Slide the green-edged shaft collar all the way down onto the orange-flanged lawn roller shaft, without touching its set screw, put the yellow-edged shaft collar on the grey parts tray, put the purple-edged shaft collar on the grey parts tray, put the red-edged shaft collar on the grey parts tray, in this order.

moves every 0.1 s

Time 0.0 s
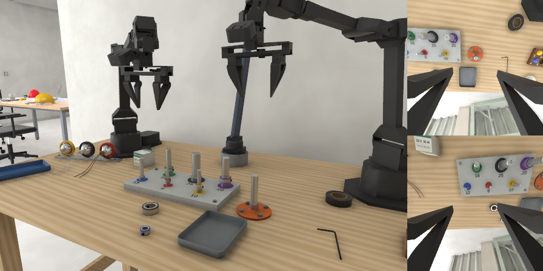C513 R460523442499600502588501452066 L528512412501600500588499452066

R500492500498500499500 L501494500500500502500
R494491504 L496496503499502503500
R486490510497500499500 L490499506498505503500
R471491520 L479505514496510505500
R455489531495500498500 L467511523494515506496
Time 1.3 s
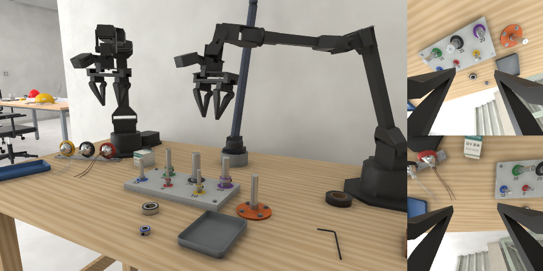C513 R428524467500600501588500452066 L500528434483598489553500415058

L456518532496521512500
R498494502 L456516532496522512500
L457515533497522512500
L457516534498522512496
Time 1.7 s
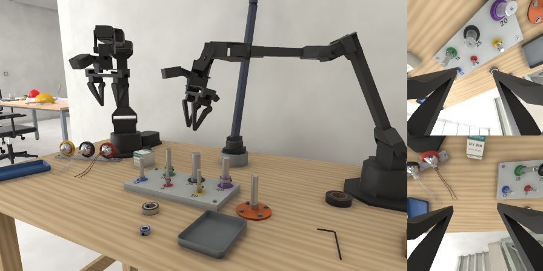C513 R427524467500600501588501452066 L489536442473596490534500406055

L457517534499522512500
L457519535500522512500
L461521532500520511500
L468525528501518510500
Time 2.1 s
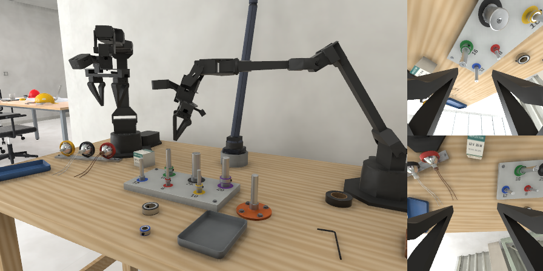C513 R427524467500600501588501452066 L475546454461592498506500400051

L477524520501513508500
L484520512
L492514505
hold
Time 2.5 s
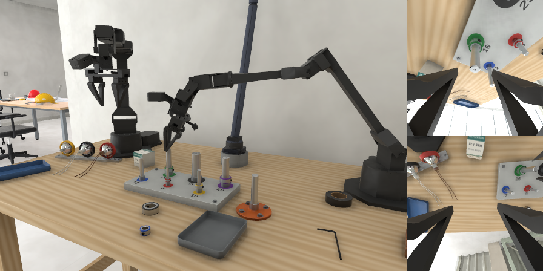C513 R427524467500600501588501452066 L470554459456590503495501400051

hold
hold
L499497501500500501496
L500506501
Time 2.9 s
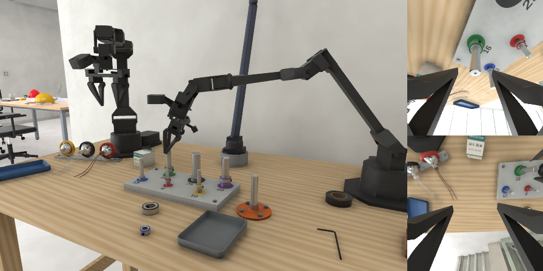C513 R427524467500600501588501452066 L469556459456590503495501400048

L501518500501500501496
L501528500
L501532500
L500527499
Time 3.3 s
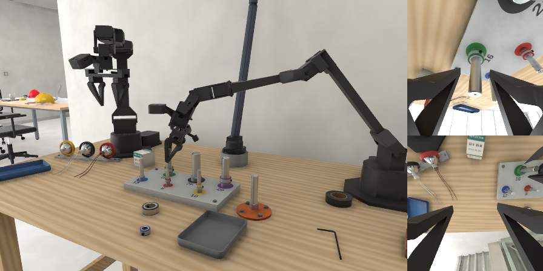C513 R427524467500600501588501452066 L470564459456590504495502400044

L499518499
L498510498500500502500
L498505498
hold
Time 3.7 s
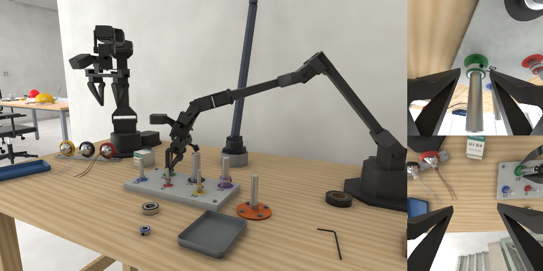C513 R427524467500600501588501452066 L471571459456590504495502400044

hold
hold
hold
L498495498500500501460
L498495498500500501460
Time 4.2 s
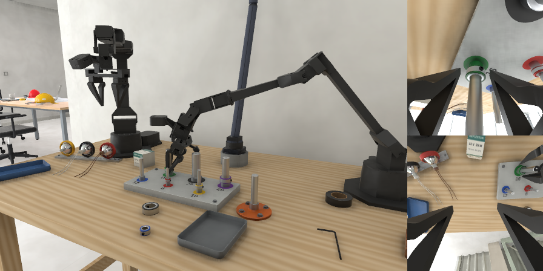C513 R427524467500600501588501452066 L471572459456590504494502400044

L498495498500500501460
L498495498500499501465
hold
hold
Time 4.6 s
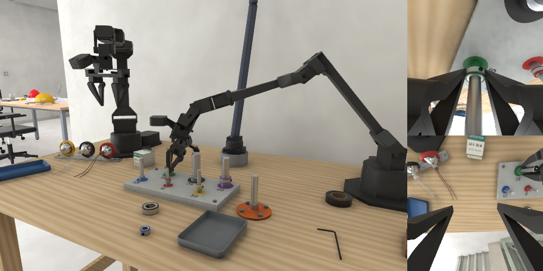C513 R427524467500600501588501452066 L471572459456590504495502400027

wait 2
L495472499501500504500
L493450499501500506500
L493432498
L494418498
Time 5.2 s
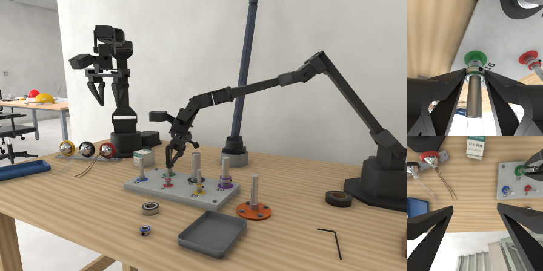C513 R427524467500600501588501452066 L471566459457590504494501400027

L495413498
L498413497
L508422488502499507500
L520434477501497506500
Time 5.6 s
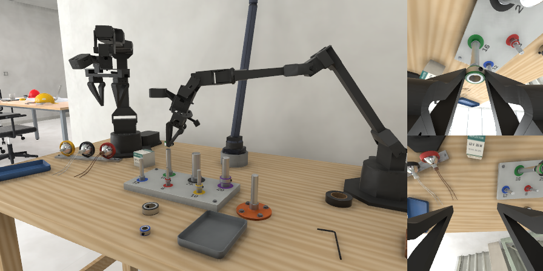C513 R427524467500600501588501452066 L472549458456590504494502400027

L534450464501494505500
L545466454501492504500
L552477450500492504500
L555482449500492504500
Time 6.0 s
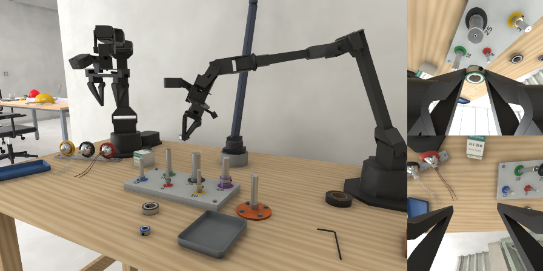C513 R427524467500600501588501452066 L486544444456590501502502400027

L556485449500493504500
L556487449500493504500
L555491450500493504500
L555494450500492504500
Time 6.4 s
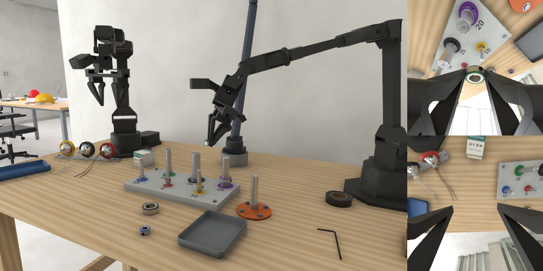C513 R427524467500600501588501452066 L504544428456590497510501400027

L554498450500492503500
L552500450500493503500
L548503454500493503500
L543506460500493503500
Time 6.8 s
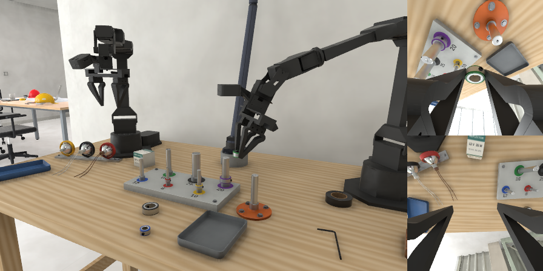C513 R427524467500600501588501452066 L520548412456590494517501401027

L531507472
L519505483499496504500
L509501492
hold
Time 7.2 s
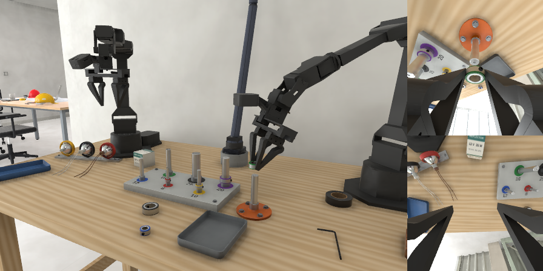C513 R427524467500600501588501452066 L527552406456590492521501402027

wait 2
L501498500500500500500
L502505502500500498500
L501508503
L500511503
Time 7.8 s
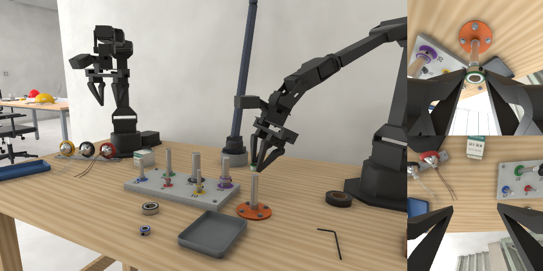C513 R427524467500600501588501452066 L528554406458590492521501402027

L498510502
L498508500
L497508500
L496507500
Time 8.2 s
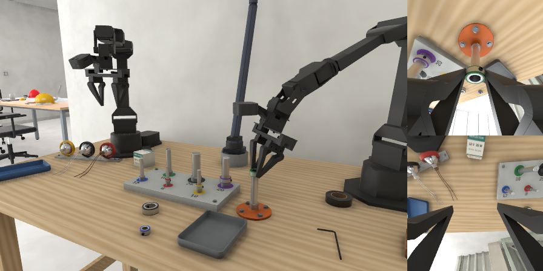C513 R427524467500600501588501452066 L527557407458590492521501402027

hold
hold
hold
L498506500
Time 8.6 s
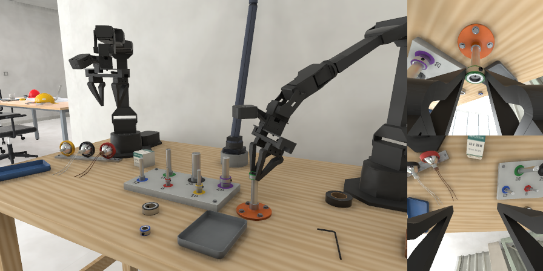C513 R427524467500600501588501452066 L527559407459591492521501402027

L498513500
L498521500
L498526500500500502500
L498528500
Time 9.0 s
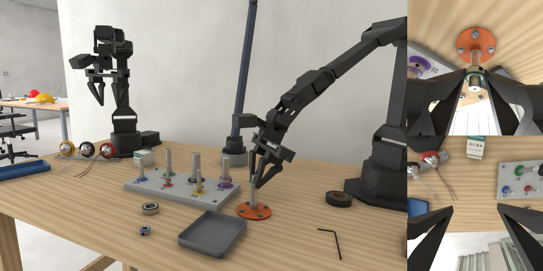C513 R427524467500600501588501452066 L527565407459591492521501402027

L498528500
L499524500
L499518500499500502500
L499511500
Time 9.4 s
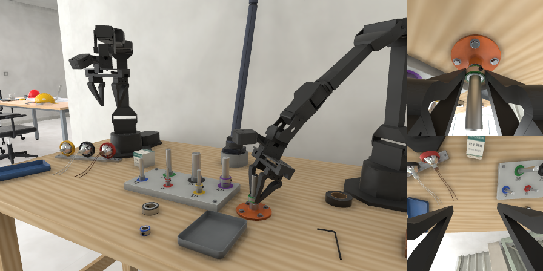C513 R427524467500600501588501452066 L527573407458590492521501402027

hold
L499501500500500501500
hold
hold
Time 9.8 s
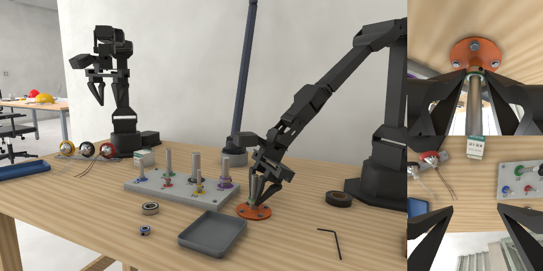C513 R427524467500600501588501452066 L527574407457590492521501402027

L496494499499500502500
hold
hold
hold
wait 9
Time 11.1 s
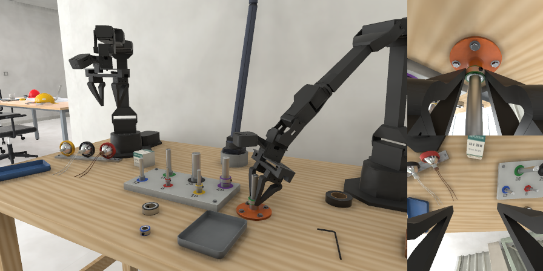C513 R427524467500600501588501452066 L527574407457590491521501402027

L496494499499500502511
hold
hold
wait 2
L496494500500500502500
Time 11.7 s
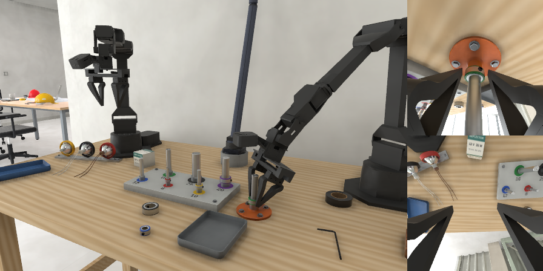C513 R427524467500600501588500452066 L527574407457590491521500402038

hold
hold
hold
L496482498
L495469497499500504500
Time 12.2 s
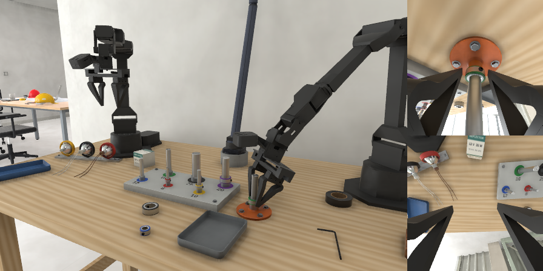C513 R427524467500600501588500452066 L528574407458590491522501402038

L494453496
L492442496
L494438497
L494439499499500503500
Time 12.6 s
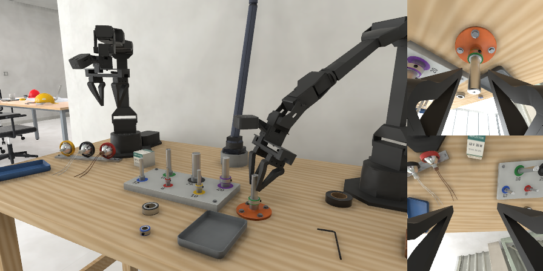C513 R427524468500600501588500452066 L527562407457590491521501402038

L489448504500503499500
L480460510501506494500
L467470519502509489500
L456480527502511486503
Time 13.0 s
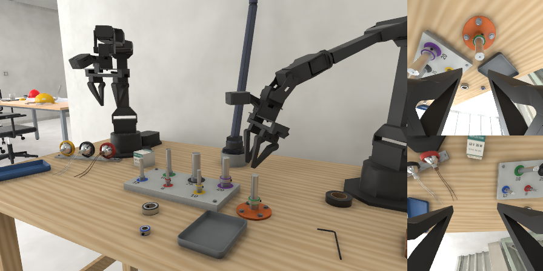C513 R427524468500600501588500452066 L523550409462592494517501402038

L447487531502511484500
L443492532501511484500
L443499530501511483500
L447504527500511484500
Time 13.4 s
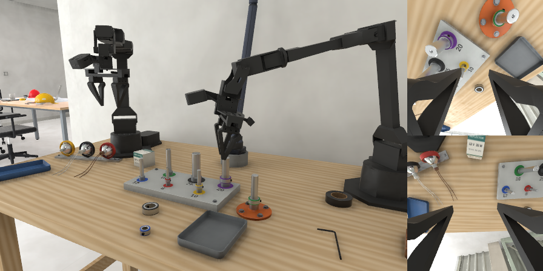C513 R427524468500600501588500452066 L507549419481598500505501400041

L455510522500510485500
L466515517500509488497
L480525509500506492500
L491532503500503496495
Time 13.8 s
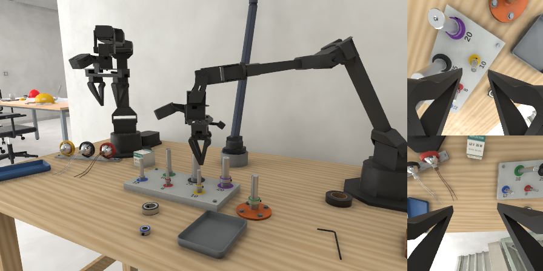C513 R427524468500600501588500452066 L496555425497600501496501400038

L496533500
L497529500
L498522500
L498515500
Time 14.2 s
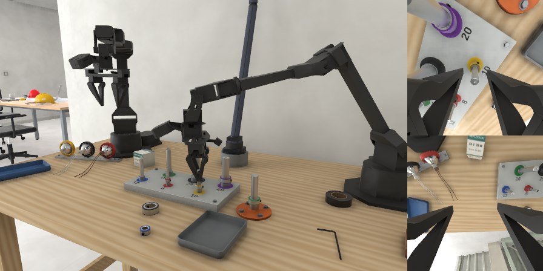C513 R427524468500600501588500452066 L495567425500600501495501400035

L499509500
L499507500
hold
hold
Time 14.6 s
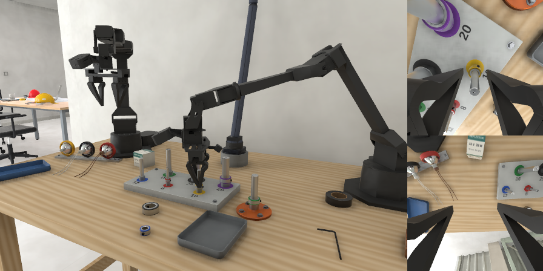C513 R427524468500600501588500452066 L495570425499600501495501400035

hold
hold
L499497500500501501464
hold
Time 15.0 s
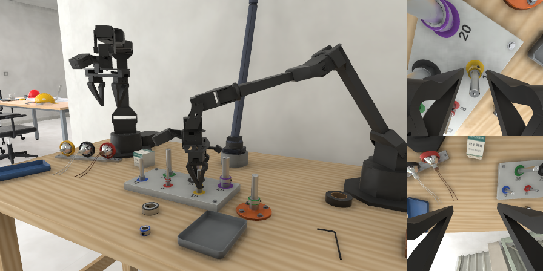C513 R427524468500600501588500452066 L495571425500600501495501400035

hold
hold
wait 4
L496478500499500504500
L494461500499500505500
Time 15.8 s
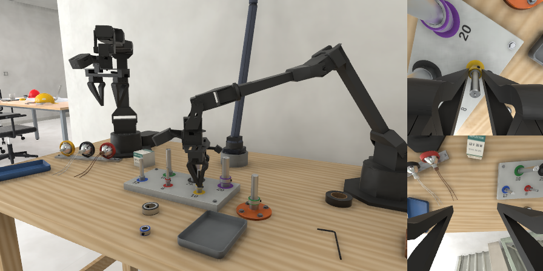C513 R427524468500600501588500452066 L495571425500600501494501400019

L494447500499501506500
L495436500
L496432501
L497433498500500506500
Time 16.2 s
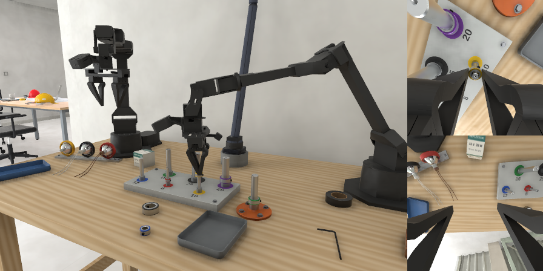C513 R427524468500600501588500452066 L495561425500600501494501400019

L498441486
L501451470
L505468450
L508482434499498505500
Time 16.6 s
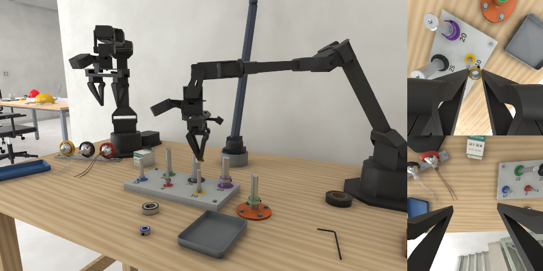C513 R427524468500600501588500452066 L495551419500600501492501400019

L509495427
L510506428499498504500
L509513429499498503500
L507520430
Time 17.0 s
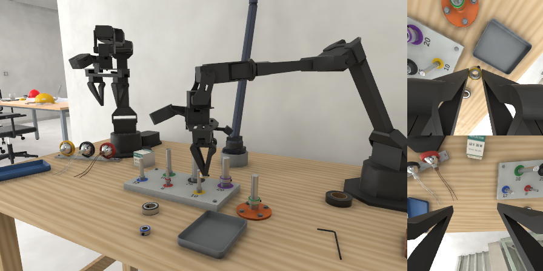C513 R427524468500600501588500452066 L498554396497600501494500400019

L506530434
L503531440499499501500
L502526457499499501500
L502520475
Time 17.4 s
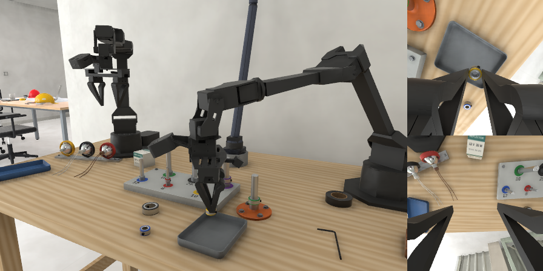C513 R427524468500600501588500452066 L502566377499600501495501400019

L500509489499500501500
hold
L499499498
hold
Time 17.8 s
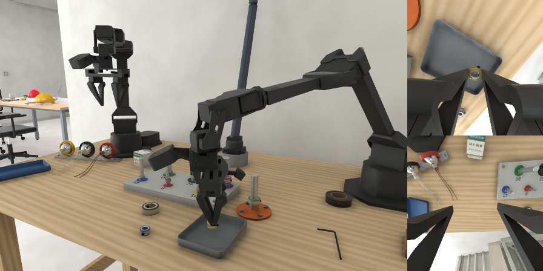C513 R427524468500600501588500452066 L502569375499600501495501400019

L498497499
L498501500
L497506502
L498513503
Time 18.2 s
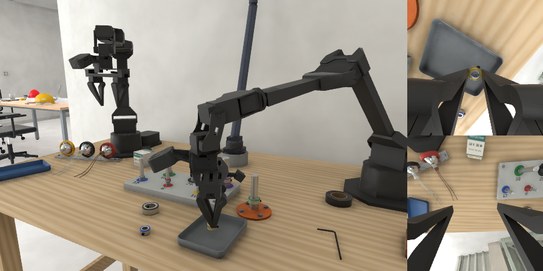C513 R427524468500600501588500452066 L502571375499600501495501400019

L498518504
L497517503
L497514501
hold
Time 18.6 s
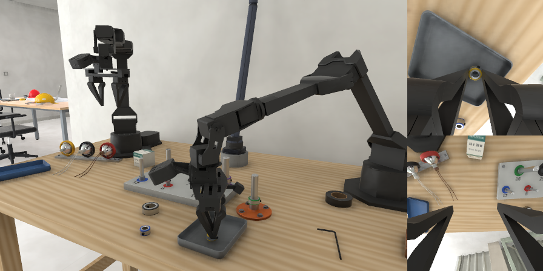C513 R427524468500600501588500452066 L502577376500600501495501400019

L498502499
hold
hold
L496489498499500502500
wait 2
L496489498
hold
L496489498499500503511
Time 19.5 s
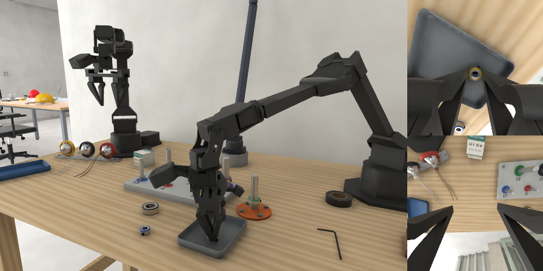C513 R427524468500600501588500452066 L502578376500600501495501400019

hold
hold
hold
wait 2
L495471499498500504500
